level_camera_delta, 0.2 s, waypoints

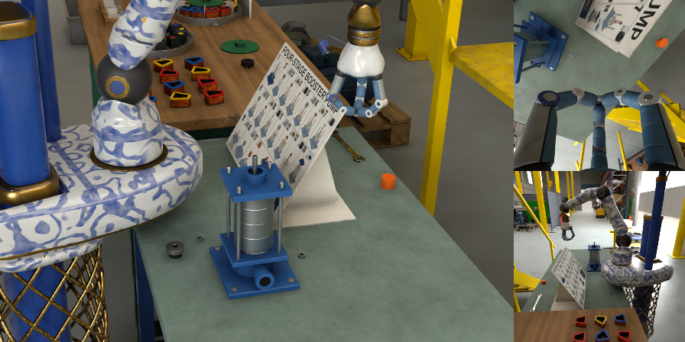R 205 672 1501, 0 100 1, 96 0 29, 8, tips 0 -12 132, 10 6 132, -10 6 131. Base. Camera 958, 1 47 88, 100 -2 0

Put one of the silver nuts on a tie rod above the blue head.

R498500489499500500492t500502498i497497498m503498498 B500500500
